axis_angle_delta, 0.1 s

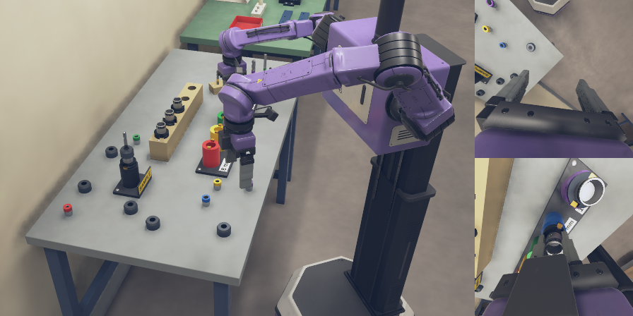R 296 -523 126, 0 0 -100, -99 -13 0, 32. L 514 156 321, 0 0 -100, 0 100 0, 94. Base. Camera 869 1127 1125, -27 -75 -60, -94 33 1

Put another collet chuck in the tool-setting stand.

right position: 0.0 0.0 -0.6; gripper: 0.1
left position: 0.0 0.1 0.0
base: 0.0 0.0 0.0
